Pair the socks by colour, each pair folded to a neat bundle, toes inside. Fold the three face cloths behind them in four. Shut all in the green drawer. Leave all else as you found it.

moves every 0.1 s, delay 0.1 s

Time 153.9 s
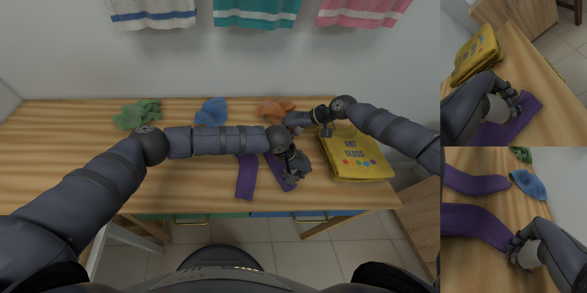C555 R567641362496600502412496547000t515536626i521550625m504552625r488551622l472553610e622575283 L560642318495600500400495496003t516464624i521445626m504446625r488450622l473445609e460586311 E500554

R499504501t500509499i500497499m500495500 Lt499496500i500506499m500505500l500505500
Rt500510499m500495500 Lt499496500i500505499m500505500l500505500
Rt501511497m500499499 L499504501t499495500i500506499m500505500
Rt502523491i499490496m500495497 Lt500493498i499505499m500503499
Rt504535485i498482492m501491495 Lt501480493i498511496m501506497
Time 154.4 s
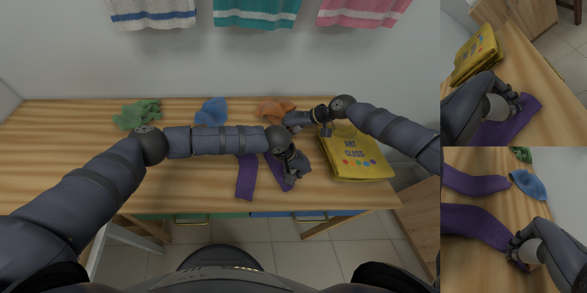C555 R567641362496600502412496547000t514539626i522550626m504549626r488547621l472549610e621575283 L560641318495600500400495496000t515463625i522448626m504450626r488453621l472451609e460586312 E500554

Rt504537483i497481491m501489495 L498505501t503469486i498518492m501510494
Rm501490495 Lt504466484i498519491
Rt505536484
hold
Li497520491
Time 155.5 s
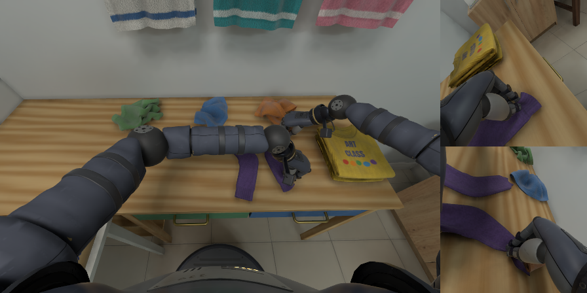C555 R566641361496600501411496545000t514542625i522550626m503548625r488547621l472549610e622574282 L560641316496600500400496497000t515460625i521447626m502453625r488453621l472451609e458586311 E500554

R496493491499496498500 L497494490500502497500
R496492492499496498500 L498492492500501497500
R495492494499495496500 L498491495500500496500
R493491496498494495500 L497490496500500495500
R490489497498493494500 L495490497499500494500
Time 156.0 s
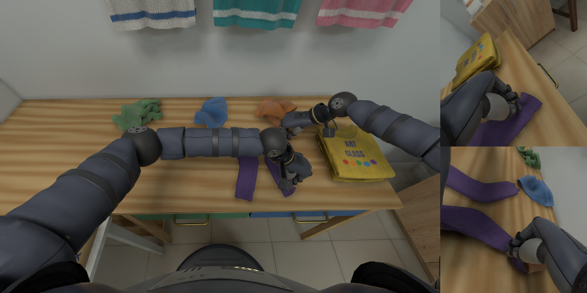C555 R564638357502600500407502538000t514543625i522550626m503548626r488547621l472549610e622572283 L559638313502600500400502499000t515460625i521447626m502453625r488453621l472451609e453587311 E500554

R489488498498492493500 L494489498500499493500
R488487498497491492500 L494487498500499493500
R487487498497491491500 L493487498500499493500
R488488498498492491500 L494489499500498493500
R490490499498493493500 L494491499500498494500
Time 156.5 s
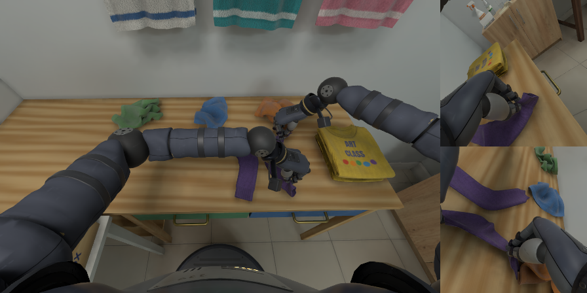C555 R559631355516599496404517523000t514543625i522550626m503548626r488547621l472549610e617568290 L556631311515599500401515498000t515460625i521447626m502453625r488453621l472451609e445589311 E500554

R492492499498495495500 L496493499500499496500
R495495500499497496500 L498495499500500497500
L499498500
hold
hold
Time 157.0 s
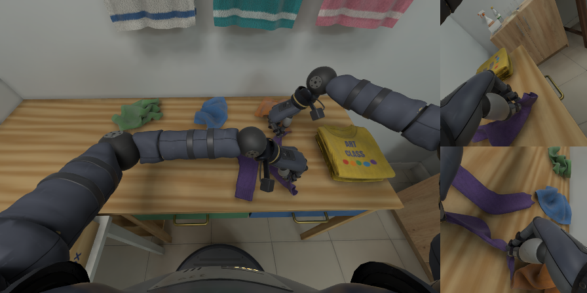C555 R556628355524597496404524516000t514543625i522550626m503549626r488547621l472549610e615567294 L555628311520598500402520497000t515460625i521447626m502453625r488453621l472451609e442590310 E500554

hold
hold
hold
hold
hold
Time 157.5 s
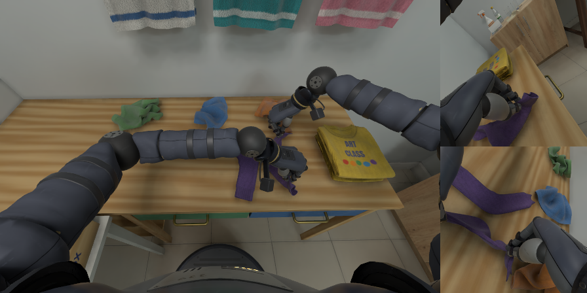C555 R556628355524597496404524517000t514543625i522550626m503549626r488547621l472549610e615567294 L555628311520598500402520497000t515460625i521447626m502453625r488453621l472451609e442590311 E500554

hold
hold
hold
hold
hold
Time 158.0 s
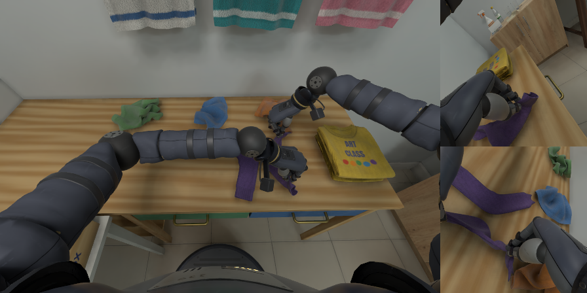C555 R556628355524597496404524517000t514543625i522550626m503549626r488547621l472549610e615567294 L555628311520598500402520497000t515460625i521447626m502453625r488453621l472451609e442590311 E500554

hold
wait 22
R497497500500498498500 L498497500501499498500
R494494500500497496500 L497494500501499495500
R489491501500495493500 L494491501500498492500
R486489501499493491500 L492489501501497490500
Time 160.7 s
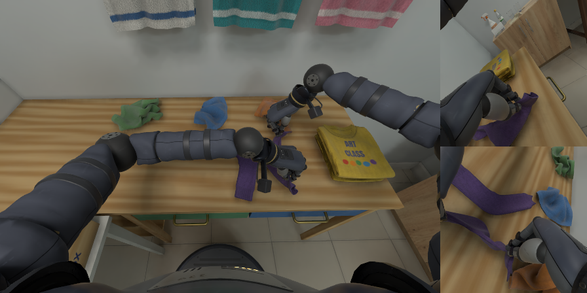C555 R554626355529596497405529512000t514543625i522550626m503549626r488547621l472549610e612565296 L554626311527596501404527495000t515460625i521447626m502453625r488453621l472451609e438591310 E500554

R484487502499491489500e480487519 L491487501501497489500
R483488502499491488500e477486520 L491488501501497488500
R483489502500491488500 L491490502501497488500
R485492501500492489500 L491493501501497490500t504469485
R486495501500493490500 L492494501501497491500
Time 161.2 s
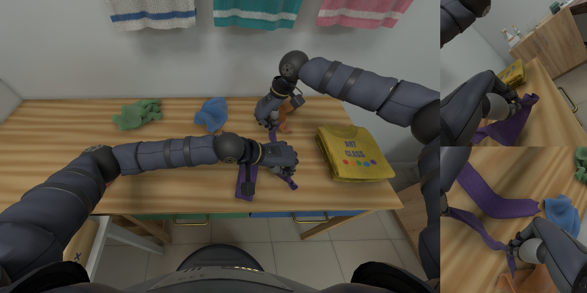C555 R546620357548588502413548497000t513544625i522550626m502549626r488547621l472549610e601560306 L550620312545589505412546491000t515460625i521447626m502453625r488453621l472451609e428597304 E500554

R487497501500493491500 L493497501501498492500
R487498502501493491500 L494498502501498493500
R488498502502493491500 L493499503501498493500
R487499501502493491500 L493499502501498493500
R487499501501493491500m503489494 L493499501501498493500
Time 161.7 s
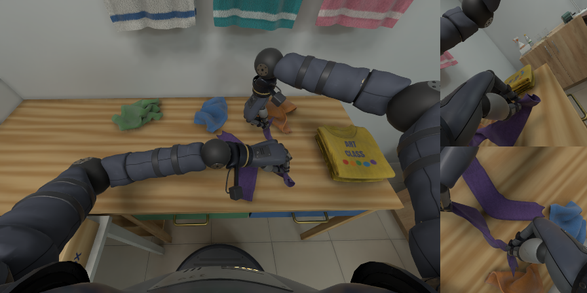C555 R540619358562578510423563488000t513545625i522550626m502550626r488547621l472549610e590557312 L547619314557582509419557488000t515459625i521447626m502453625r488453621l472451609e421602298 E500554

R488499501501493492500 L494498501501498493500
R490499501502494492500 L494499502501498494500
R492499501502495493500 L495499502501498495500
R493499501502495495500 L496500501501499496500
R494500500501496496500 L497500501500499497500
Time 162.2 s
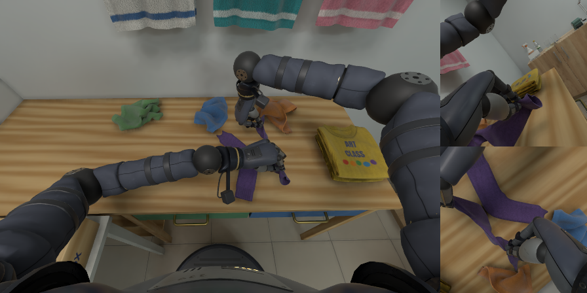C555 R535618359570569519434572482000t515544625i522550626m508552628r488547621l472549610e582556315 L544618315565575512426566487000t515459625i521447626m502453625r488453621l472451609e417605294 E500554

R497500500 L499500501500500498500
L500500500
R500500501500500500500 L500500500
hold
hold
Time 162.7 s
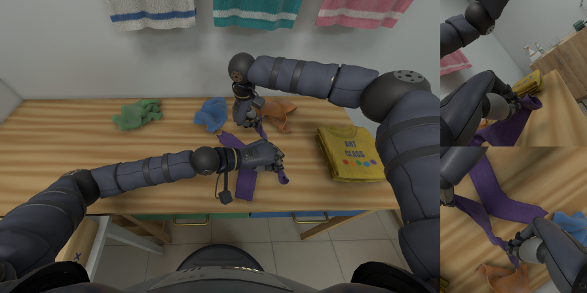C555 R534618359571567521436574481000t516544625i522550626m508552628r488547621l472549610e580556316 L544618315566574512427567487000t515459625i521447626m502453625r488453621l472451609e416605293 E500554

hold
hold
hold
hold
hold
Le499496503
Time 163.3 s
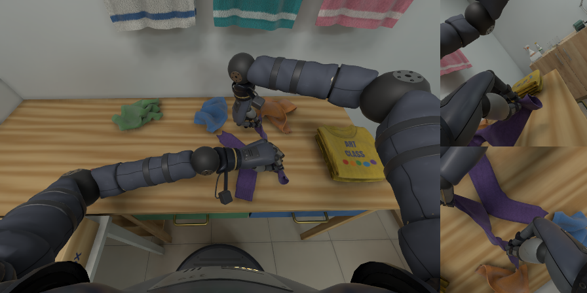C555 R534618359571567521436574481000t516544625i522550626m508552628r488547621l472549610e580556316 L544618315566574512427567487000t515459625i521447626m502453625r488453621l472451609e416605293 E500554

Le498489509
Le497483514
Le497482514
Le498483512
Le499484511
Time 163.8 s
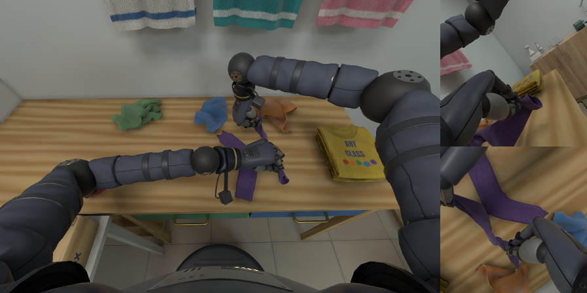C555 R534618359571567521436574481000t516544625i522550626m508552628r488547621l472549610e580556315 L544618315566574512427567487000t515459625i521447626m502453625r488453621l472451609e415597299 E500554

L500500500e500486510
Le500487509
Le500487508
Le501487508
Le501487508
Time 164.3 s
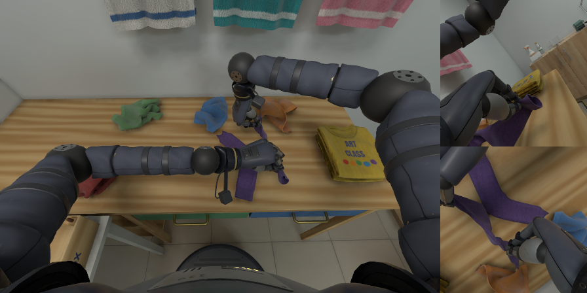C555 R534618359571567521435574481000t516544625i522550626m508552628r488547621l472549610e580556315 L544618315566574512427567487000t515459625i521447626m502453625r488453621l472451609e415590304 E500554

Le501487508
Le501488507
hold
hold
L500500500500499500500
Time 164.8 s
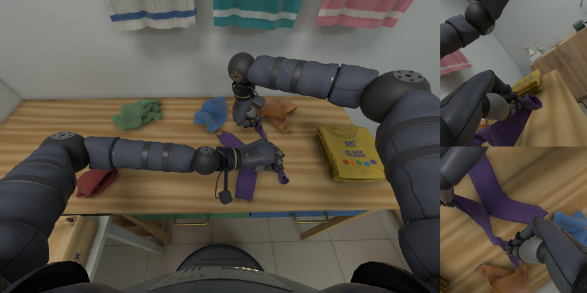C555 R534618359571567521435574481000t516544625i522550626m508552628r488547621l472549610e580556316 L544618315566574512427567487000t515459625i521447626m502453625r488453621l472451609e415586307 E500554

hold
hold
R501500499 L501500501
R504502497 L504502502
R507504497 L505504503
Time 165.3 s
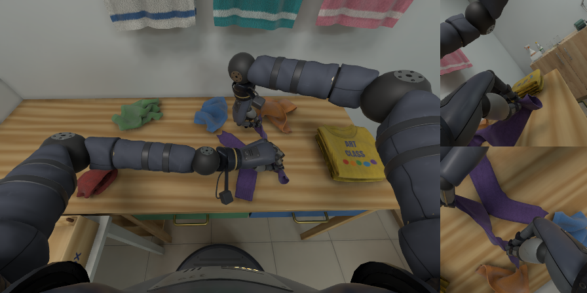C555 R535618359571567521436574481000t515544625i522550626m508552628r488547621l472549610e581556315 L545618315566574512427567487000t515459625i521447626m502453625r488453621l472451609e416586307 E500554

R507505497501500499500e506499498 L506505503
R504506497e505498498 L504505501
R500506497500500500500 L500506500
R497507498 L497507499500500501500
R495507499500499500500 L495507499
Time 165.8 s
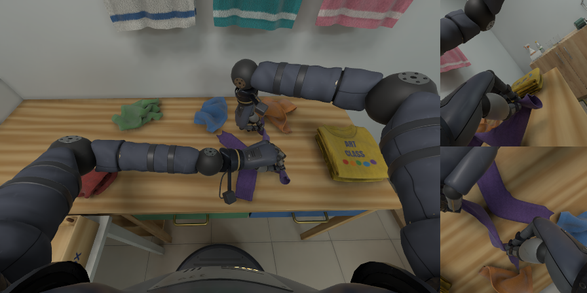C555 R536622357571567521436574481000t515544625i522550626m508552628r488547621l472549610e582556315 L546621316565575512427567487000t515459625i521447626m502453625r488453621l472451609e418589306 E500554

R494506499500498500500 L494507499499501501500
R493505499 L493505498499501501500
R491505498500498501500 L491504498500501502500
R489505497500498501500 L489504497500501502500
R487504497500498501500 L487504497499501502500
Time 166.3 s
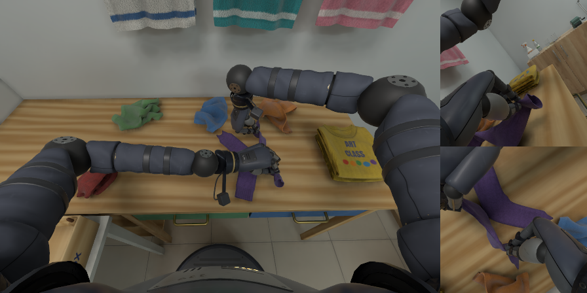C555 R532625357570567523436574479000t515544625i522550626m508552628r488547621l472549610e579558316 L541624315564576511425565487000t515459625i521447626m502453625r488453621l472451609e414588305 E500554

R486504497500498501500 L487504497499501502500
R486505497500497501500 L487505498500501503500
R486505497499497501500 L487506497500501503500
R486506497499497501500 L487506497499501503500
R486507497500497500500 L486506497499501503500
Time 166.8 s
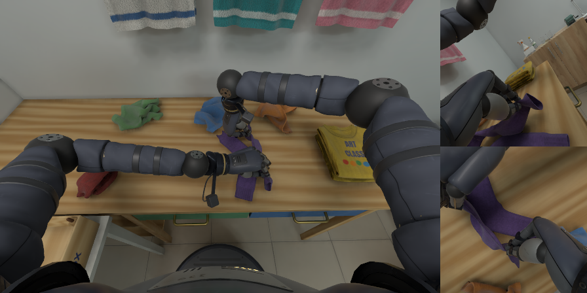C555 R524627355568569526436573475000t516544625i522550626m508552628r488547621l472549610e574561317 L534627314560579509421561488000t515459625i521447626m502453625r488453621l472451609e409584304 E500554

R486507497500497500500 L486506497500501502500
R486507497500497501500 L486508497500501502500
R487508497500498501500 L487508497500501503500
R487509497500498501500 L487508497499501503500
R487509497500497501500 L488509497499501502500
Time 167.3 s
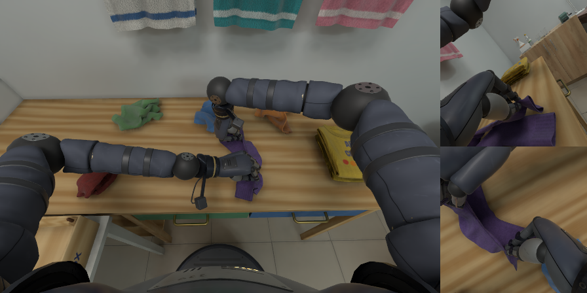C555 R517632354566569529436572473000t516544625i522550626m508552628r488547621l472549610e569563317 L527632312556582508419557489000t515459625i521447626m502453625r488453621l472451609e404582303 E500554

R488509497 L488510497500501502500
R489509497499498501500 L489510497500501502500
R491509498499498501500 L491509498500501502500
R492508498e491501501 L493508499500501502500
R494507498500499500500 L494507499
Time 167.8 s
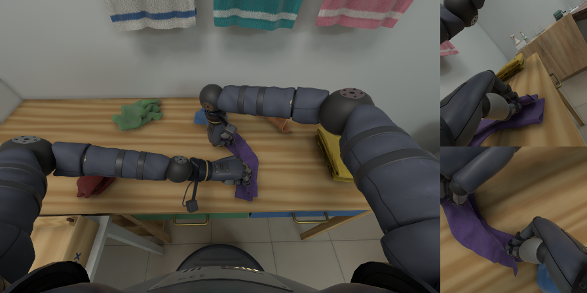C555 R512637353564570530436571470000t516544625i522550626m508552628r488547621l472549610e564566317 L521637311554584506416554490000t515459625i521447626m502453625r488453621l472451609e401582300 E500554

R495506499500499500500 L495506499
R496506499 L496505499500500501500
R497504499500499500500 L497504499
R498503500 L498503499
R499502500
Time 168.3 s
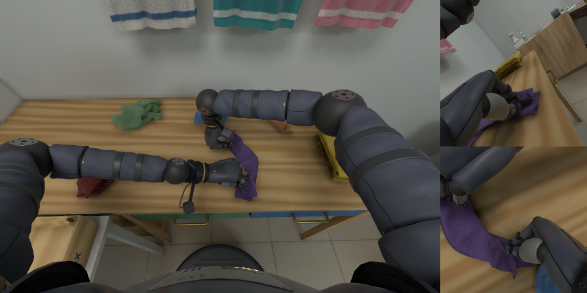C555 R510639353564570531437571469000t516544625i522550626m508552628r488547621l472549610e562567317 L519639310553585506416553491000t515459625i521447626m502453625r488453621l472451609e399583299 E500554

hold
hold
R500500500500498501500 L500500500500502500500
R498499500500496501500 L499500500499503500500
R497499501499494502500 L497500499499505500500
R495499501499493502500 L496500498500506500500
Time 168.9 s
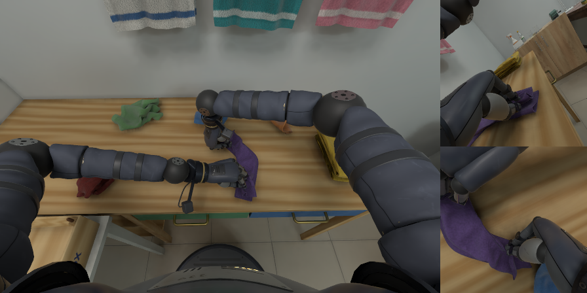C555 R509639353562571534437570466000t516544625i522550626m508552628r488547621l472549610e562567317 L519639310553585504416553493000t515459625i521447626m502453625r488453621l472451609e400581300 E500554

R495500502499492502500 L496500499500506500500
R495500501499492502500 L496499499500506500500
R497499501499494502500 L497499499500506500500
R498499501499496502500 L498500499500504500500
R499500501499498501500
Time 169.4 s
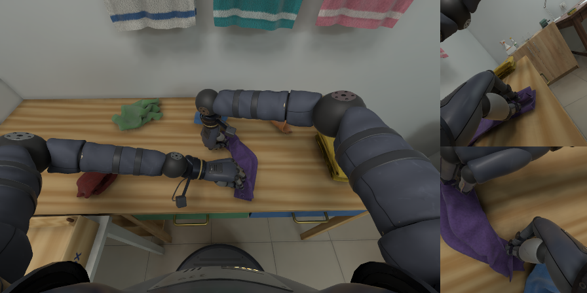C555 R506639354554574539440567457000t516544625i522550626m508552628r488547621l472549610e562567317 L517639309553585499415553502000t515459625i521447626m502453625r488453621l472451609e400579301 E500554

hold
hold
hold
R500499500t503528487i497485494m497488494r500502501l500502500 Lt503473487i499518492m502506497r499498501l500498500
Rt501509495i499496497m497498496r499508501l499508501 Lt502489494i500503498m501497499r499493501l499493501
R500498500t500490499i500511500m498511498r499520502l499520501 L500499499t501508499i502492499m500486500r498484501l499483501
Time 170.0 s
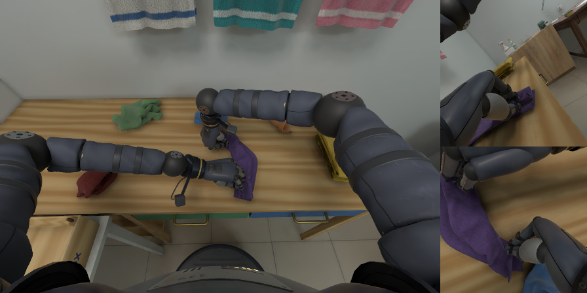C555 R506639354554575539440567456000t515544625i522550626m506551627r488548622l472550610e562568317 L516639309553585498415553502000t514459624i517446626m503452625r487452622l472450609e400579301 E500554

R500498500t501483500i500517501m499513499r500514500l500518500 L500498499t501515500i503487499m501485500r500486500l500482500
R500497500t501480500i499516500m499512499r501507498l501511499 L499497500t499517501i502485500m502486500r501492499l501487499
R499497499t500488500i498509500m499508500r501505499l501504499 L499497500t500510501i501492500m501491501r501493500
R499497499t500496500i499502499m500504500r500505500 Lt500503501i500499500
R498497499m500501500 L499498499r500496500
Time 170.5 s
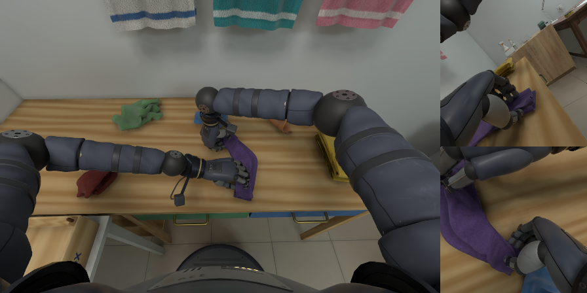C555 R506638354554575539440567456027t515525624i521568626m504567625r488565621l472569610e562567317 L516638309553585498415553502027t515475624i522431626m504433625r487435622l472430609e399578301 E500554

R497497499t500501500 L498497500500500501500t500499500
R494496498 L496497500
R492495498499500501500 L493496500500500501500
R490495497498499503500 L491496500500500502500
R491494497497499504500 L490496500
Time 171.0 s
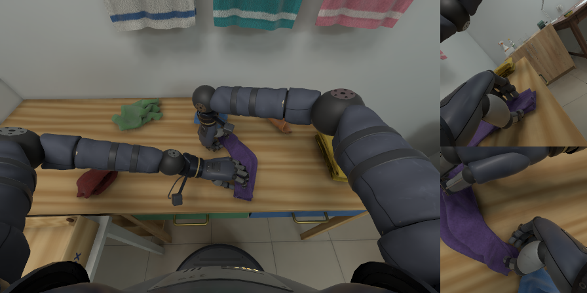C555 R503636353553576539439566455026t515526624i521567625m504567625r487568622l472570610e560566317 L514637309552585498415552502026t515474624i521433625m504432625r487432622l472430609e397574301 E500554

R493494498497500504500 L489495501500500502500
R497492500497501504500 L486493501500499504500
R500490501496502506500 L483490502500497506500
R502488501495503508500 L479487502499494508500
R502486501494504510500 L476484502498492509500
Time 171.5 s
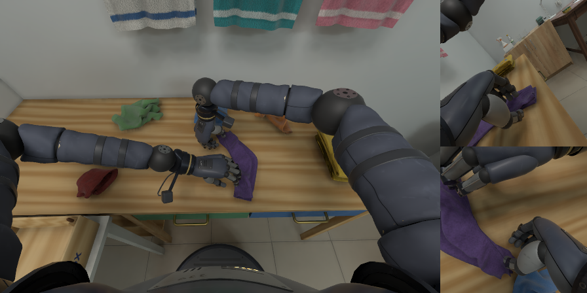C555 R501632352546583533433556452026t515526624i521568625m504567625r487568622l472570610e563566317 L506633310546589500411546500026t515474624i521433625m504432625r487432622l472430609e393562301 E500554

R502485502493505511500 L474481503498490511500
R503484502493506512500 L473480503498488512500
R503484502493507512500 L474480503498488512500
R503485502493506511500 L475481503498488512500
R502487501494505509500e512498498 L478483503498489511500
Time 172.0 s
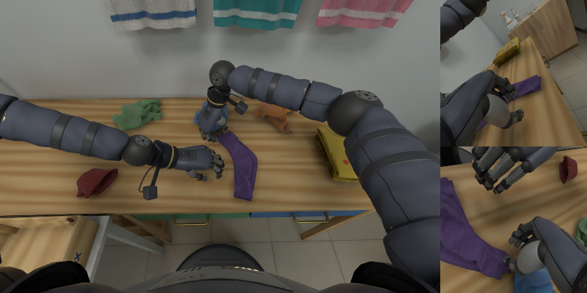C555 R501624353530594518418535455026t515526624i521568625m504567625r487568622l472570610e571567316 L491623312527596504406527480026t515474624i521433625m504432625r487432622l472430609e392534299 E500554

R501489501495505508500 L481486503498491509500e509460492
R501492501496504506500 L486490502499493507500e503475492
R501495501497502505500 L490493501499495506500e499487493
L494496500e499494496
R500499500499501501500 Le501497499
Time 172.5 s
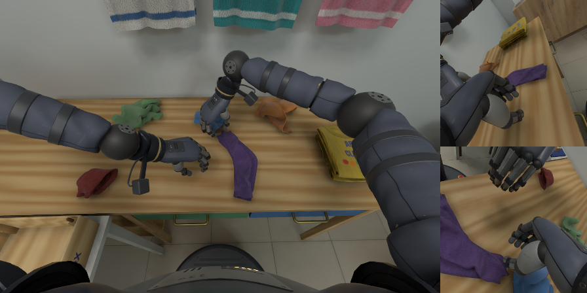C555 R501620353519598510412521458026t515526624i521568625m504567625r487568622l472570610e575567315 L483617313513599504407514466026t515474624i521433625m504432625r487432622l472430609e393522294 E500554

hold
R500500500
hold
hold
R501500501501504500500t500497500i500503500m500503500r500503500l500503500
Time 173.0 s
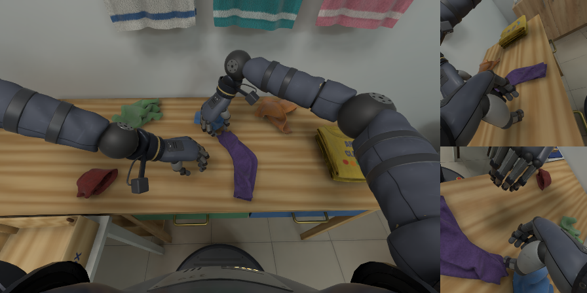C555 R501620353519598509412521458026t515526624i521568625m504567625r487568622l472570610e575567315 L483617313513599504407514466026t515474624i521433625m504432625r487432622l472430609e393522295 E500554

R501502503501508501500t500496500i500504500m500505500r500505500l500505500
R502504504500513501500m500504500r500504500
R502504504500516501500t500498500
R503504505501517502500
R503505506501517502500
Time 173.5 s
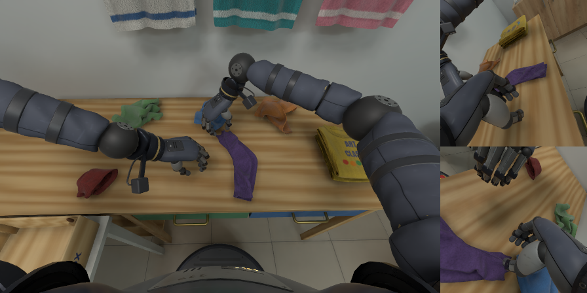C555 R502622355519598505404519480034t515522624i521571625m504572625r487572622l472574610e579569314 L483617313513599504407514466026t515474624i521433625m504432625r487432622l472430609e393522295 E500554

R502504506501517502500
R502504505501518502500
R502504505501518502500
R503505505501517502500
R503505505501517502500e508499498
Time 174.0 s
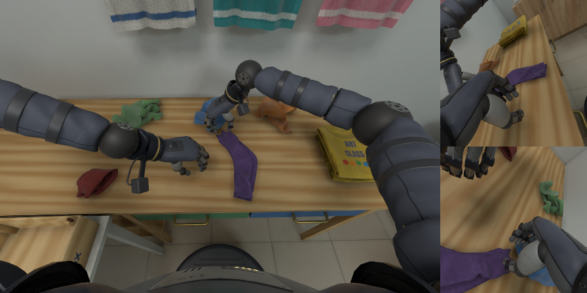C555 R503624358516599501402516513034t515522624i521571625m504572625r487572622l472574610e584570312 L483617313513599504407514466026t515474624i521433625m504432625r487432622l472430609e393522295 E500554

R503505505500517502500
R503504506501517501500
R502504505501517501500
R502504505501518502500
R503505505501518502500
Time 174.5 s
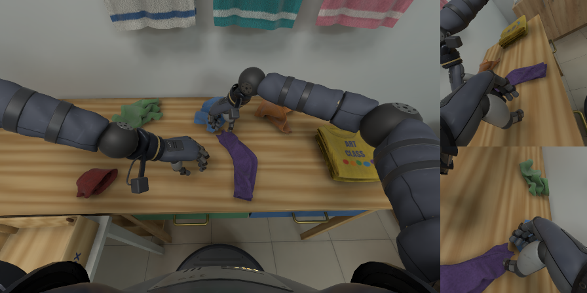C555 R504626361513599498411513543034t515522624i521571625m504572625r487572622l472574610e588570311 L483617313513599504407514466026t515474624i521433625m504432625r487432622l472430609e393521294 E500554

R503505505501517502500
R503504505501517502500
R503504505501517501500
R503504506500518501500
R503505506500518502500e501501499
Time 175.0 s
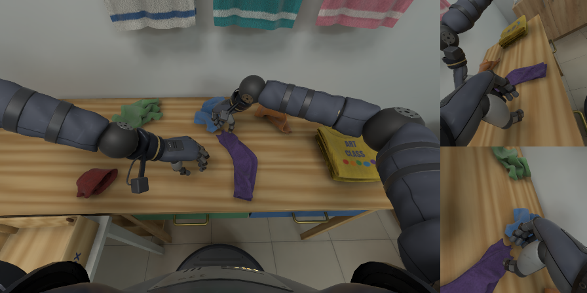C555 R506629364509599495429510570034t515522624i521571625m504572625r487572622l472574610e589572310 L483617313513599504407514466026t515474624i521433625m504432625r487432622l472430609e393521295 E500554

R502504505501517502500
R503504505501517501500
R502505504501517501500
R502504505501516502500
R502503504501514502500
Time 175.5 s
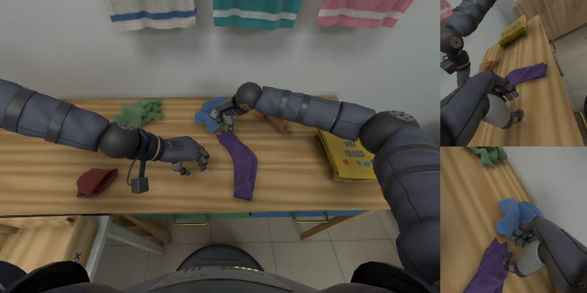C555 R507631366504600495454507588034t515522624i521571625m504572625r487572622l472574610e588575309 L483617313513599504407514466026t515474624i521433625m504432625r487432622l472430609e393522295 E500554

R502503503500511501500
R501502502500508500500
hold
hold
hold
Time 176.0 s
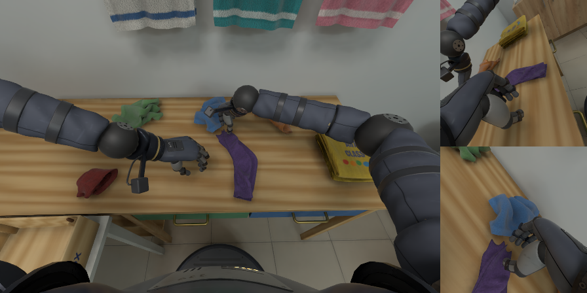C555 R508632367502600494465506593034t515522624i521571625m504572625r487572622l472574610e587576309 L483617313513599504407514466026t515474624i521433625m504432625r487432622l472430609e393522295 E500554

R500503500
R500507500
R500511500501501501500
R500513500
R500513500
R499511500
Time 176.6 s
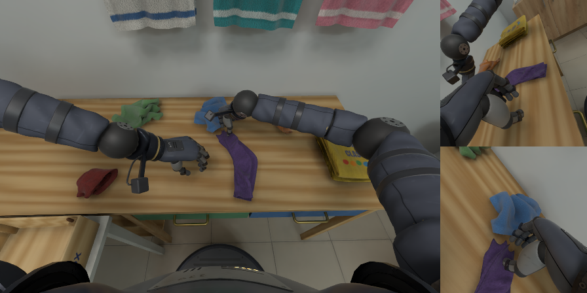C555 R508637367502600495466505594034t515522624i521571625m504572625r487572622l472574610e586579308 L483617313513599504407514466026t515474624i521433625m504432625r487432622l472430609e393522295 E500554

R499509500
R500507500
R500503500
hold
hold
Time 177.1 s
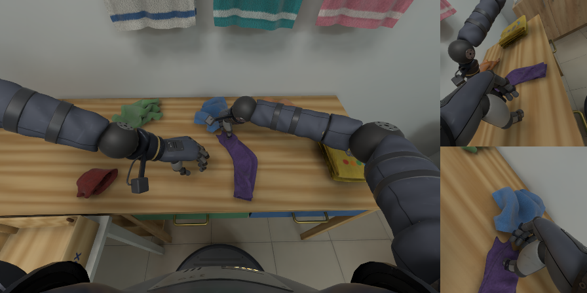C555 R507640368502600495466505594034t515522624i521571625m504572625r487572622l472574610e586581308 L483617313513599504407514466026t515474624i521433625m504432625r487432622l472430609e393522295 E500554

hold
R500501500
R500502500
R500502499
R500501499
R500501500
R500502500
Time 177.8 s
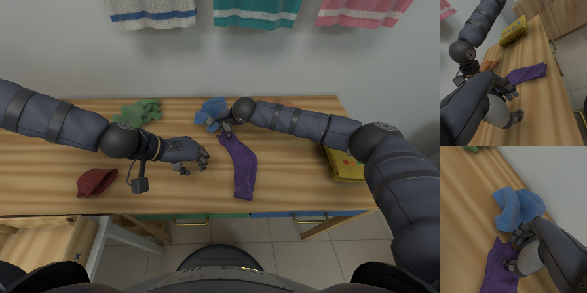C555 R507641367502600495466505594034t515522624i521571625m504572625r487572622l472574610e586581308 L483617313513599504407514466026t515474624i521433625m504432625r487432622l472430609e393522295 E500554

hold
R500502499
hold
Ri500501500
R500503500
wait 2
Rt500504500i500497501m500496500r500495500l500497500
R501503498t500505500m500495500l500496500
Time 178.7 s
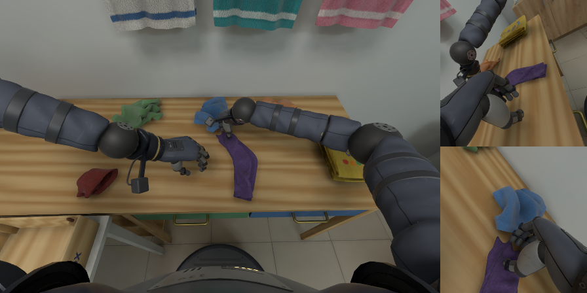C555 R507641368501600496466505594034t515522624i521571625m504572625r487572622l472574610e586581308 L483617313513599504407514466026t515474624i521433625m504432625r487432622l472430609e393522295 E500554

R502503497i500496500m500495500r500495500l501495500
R502503496t500505500i500493500m500495500r500495500l501495500
R502503496t500504500m500495500r500495500l500495500
R502503496t500504500i500494500m500495500r500495500l500494500
R502504496t500504500i500493500m500495500r500494500l500494500
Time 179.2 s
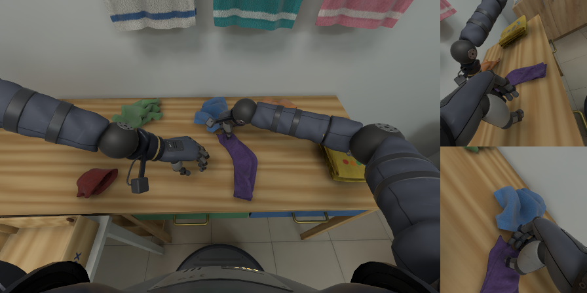C555 R508641366501600496466504594020t515529624i521564626m504563625r487563622l472567610e587581308 L483617313513599504407514466026t515474624i521433625m504432625r487432622l472430609e393522295 E500554

R502504496t500504500i500493500m500495500r500494500l500494500
R502504496t501504500i500493499m500495500r500494500l500494500
R503504496t501504500i500493499m500495500r500494500l500494500
R503504496t501504500i500493500m500495500r500494500l500494500
R502505497t500504501m500495500r500494500l500494499
